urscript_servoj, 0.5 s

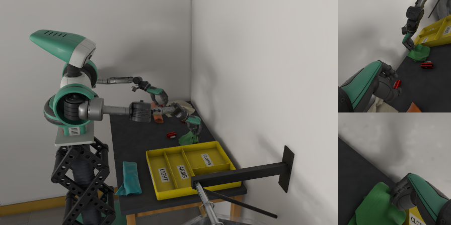R joints 84 9 -110 61 46 -44 76, 644 16 75, 14 2 -99, 98 10 14, 1, tips 13 34 125, 22 49 125, 3 50 126, -13 48 122, -28 49 109. L joints -3 60 -2 112 79 -38 -24, 487 279 144, 31 -20 -93, -77 52 -37, 28, tips 15 -25 124, 21 -68 126, 4 -68 126, -12 -69 122, -27 -71 109. Torso joints 346. Base. Camera 205 -1562 1069, 16 87 -47, 98 -19 -3
servoj([1.4674, 0.1487, -1.9267, 1.0595, 0.7973, -0.7666, 1.3219]) # right
rq_move(253) # right
set_thumb([0.013, 0.034, 0.125]) # right
set_index([0.022, 0.049, 0.125]) # right
set_middle([0.003, 0.050, 0.126]) # right
set_ring([-0.013, 0.048, 0.122]) # right
set_little([-0.028, 0.049, 0.109]) # right
servoj([-0.0549, 1.0401, -0.0376, 1.9484, 1.3780, -0.6573, -0.4176]) # left
rq_move(180) # left
set_thumb([0.015, -0.025, 0.124]) # left
set_index([0.021, -0.068, 0.126]) # left
set_middle([0.004, -0.068, 0.126]) # left
set_ring([-0.012, -0.069, 0.122]) # left
set_little([-0.027, -0.071, 0.109]) # left
set_torso([0.346])
set_base([0.000, 0.000, 0.0000])

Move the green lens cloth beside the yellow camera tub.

servoj([1.3530, -0.0052, -1.9110, 0.7007, 0.8499, -0.6168, 1.1760]) # right
rq_move(255) # right
set_thumb([0.017, 0.056, 0.117]) # right
set_index([0.020, 0.038, 0.121]) # right
set_middle([0.004, 0.043, 0.123]) # right
set_ring([-0.012, 0.047, 0.122]) # right
servoj([-0.0554, 1.0400, -0.0371, 1.9481, 1.3793, -0.6571, -0.4189]) # left
rq_move(179) # left
set_middle([0.004, -0.068, 0.125]) # left
set_little([-0.027, -0.070, 0.109]) # left
